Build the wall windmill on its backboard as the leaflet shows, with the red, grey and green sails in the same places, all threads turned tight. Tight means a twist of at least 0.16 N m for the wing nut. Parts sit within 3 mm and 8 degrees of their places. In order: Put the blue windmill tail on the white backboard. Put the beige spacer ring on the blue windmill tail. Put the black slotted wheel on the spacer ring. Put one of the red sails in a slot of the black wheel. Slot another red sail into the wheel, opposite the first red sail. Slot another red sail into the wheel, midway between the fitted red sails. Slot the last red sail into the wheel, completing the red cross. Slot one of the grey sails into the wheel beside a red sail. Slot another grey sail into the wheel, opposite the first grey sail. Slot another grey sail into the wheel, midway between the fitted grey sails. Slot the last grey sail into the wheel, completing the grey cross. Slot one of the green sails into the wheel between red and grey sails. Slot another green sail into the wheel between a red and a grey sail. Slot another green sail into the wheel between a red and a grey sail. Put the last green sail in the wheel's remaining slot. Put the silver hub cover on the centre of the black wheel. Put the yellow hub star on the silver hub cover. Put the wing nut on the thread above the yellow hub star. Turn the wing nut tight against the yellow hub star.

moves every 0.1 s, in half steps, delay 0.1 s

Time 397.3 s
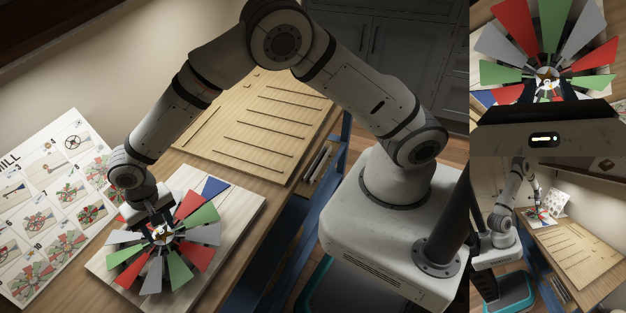C544 R436665361500600500442499418047e511551373

R502500501502394501500
R500500500500394500460
R500500500500394500460
R500500500500402500460
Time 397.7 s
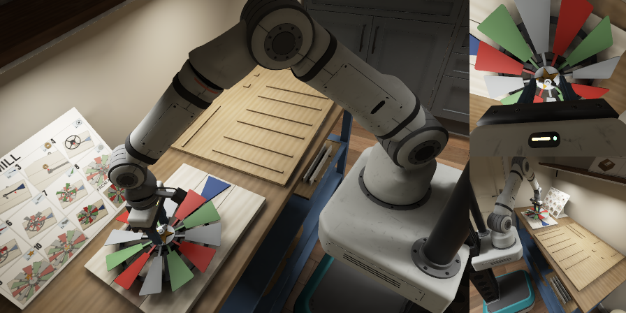C544 R436665361500600500517500402036e511552373

R500500500500440500464
R500500500500488500500
R500500500500542500500
R500500500500584500500
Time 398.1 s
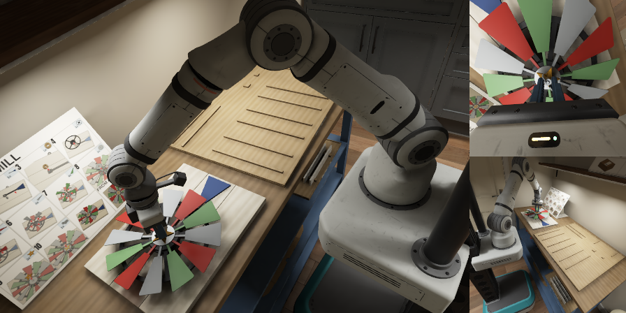C544 R436665361500600500530499405014e511552373

R500500500500602500500
R500500500500604500500
R500500500500606500500
R500500500499606497500
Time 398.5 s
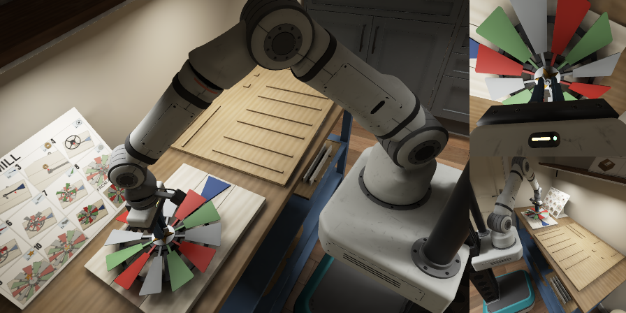C544 R436665361499600500456500410014e511551373

R500500500498606499500
R501500498500606500500
R501500498500604500500
R501500498498604499500
